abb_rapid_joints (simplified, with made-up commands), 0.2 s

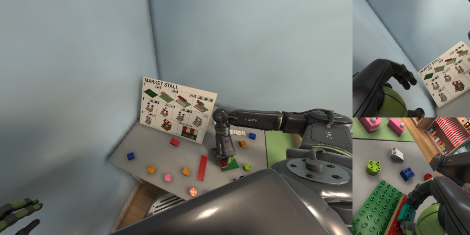R joints 46 69 -74 115 -86 98 51, 233 -323 58, -1 -2 -100, -99 11 1, 25, tips 14 28 124, 24 68 125, 6 68 125, -10 43 56, -22 42 51. L joints 54 133 -110 135 23 58 29, 198 302 271, 55 -54 -64, -45 46 -77, 42, tips 15 -18 124, 24 -76 126, 6 -75 125, -10 -40 66, -21 -39 59. Torso joints 413. Base. Head -19 51. Camera 91 -25 636, 60 -21 -77, -32 -95 0
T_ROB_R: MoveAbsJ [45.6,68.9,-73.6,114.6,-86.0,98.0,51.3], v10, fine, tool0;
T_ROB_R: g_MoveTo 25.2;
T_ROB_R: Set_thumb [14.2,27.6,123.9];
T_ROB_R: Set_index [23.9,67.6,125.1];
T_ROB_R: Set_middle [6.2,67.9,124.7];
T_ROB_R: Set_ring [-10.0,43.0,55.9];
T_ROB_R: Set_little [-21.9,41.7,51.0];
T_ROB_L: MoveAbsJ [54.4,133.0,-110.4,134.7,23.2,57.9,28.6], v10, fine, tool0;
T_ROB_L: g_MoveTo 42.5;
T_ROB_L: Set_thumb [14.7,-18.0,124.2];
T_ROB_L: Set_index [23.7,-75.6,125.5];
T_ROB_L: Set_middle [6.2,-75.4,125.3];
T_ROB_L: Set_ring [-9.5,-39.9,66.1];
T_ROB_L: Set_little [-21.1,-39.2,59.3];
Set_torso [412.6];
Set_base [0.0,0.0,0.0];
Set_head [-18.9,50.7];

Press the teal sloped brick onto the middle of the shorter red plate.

T_ROB_R: MoveAbsJ [45.1,68.9,-73.7,114.1,-86.1,97.2,51.4], v20, fine, tool0;
T_ROB_R: g_MoveTo 10.5;
T_ROB_R: Set_thumb [18.2,63.6,107.9];
T_ROB_R: Set_index [21.5,47.2,118.2];
T_ROB_R: Set_middle [5.3,49.0,116.8];
T_ROB_R: Set_ring [-10.3,42.4,56.0];
T_ROB_R: Set_little [-21.4,41.3,51.0];
T_ROB_L: Set_thumb [14.7,-18.1,124.2];
T_ROB_L: Set_index [24.2,-76.3,125.5];
T_ROB_L: Set_middle [6.1,-75.2,125.3];
T_ROB_L: Set_ring [-9.5,-39.9,66.3];
T_ROB_L: Set_little [-20.8,-39.3,58.4];
Set_base [-0.2,0.0,0.0];
